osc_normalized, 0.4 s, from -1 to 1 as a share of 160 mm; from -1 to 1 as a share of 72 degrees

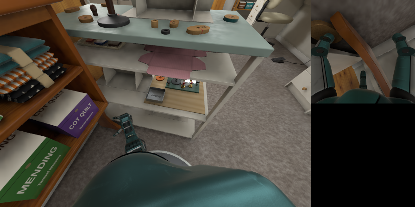R 593 98 77, 36 60 -72, 0 77 64, 148, tips 0 -84 152, 73 42 153, -73 42 152. Base. Head -24 52. Camera 98 -31 915, 56 -25 -79, -41 -91 0

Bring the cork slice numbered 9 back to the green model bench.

[-0.113, -0.129, -0.018, -0.032, 0.016, 0.001, -1.00, 0.000, 0.000, 0.000, 0.000, 0.000, 0.000, 0.000, 0.000, 0.000, 0.000, 0.000, 0.000, 0.000, 0.000]
